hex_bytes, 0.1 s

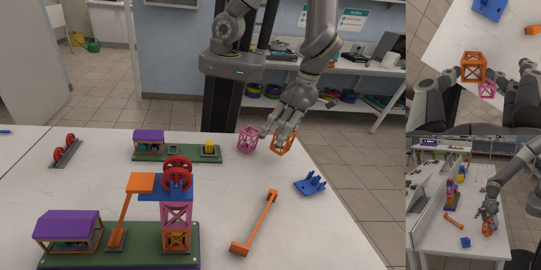R 329 378 583, 0 100 0, -76 0 -66, 51, tips 0 -39 176, 30 105 172, 0 36 178, -30 105 171. Camera 521, 5 59 81, 100 -8 0

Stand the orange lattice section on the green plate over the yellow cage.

7FE8027F6800800800C378008008008007EB80A800800800800800800
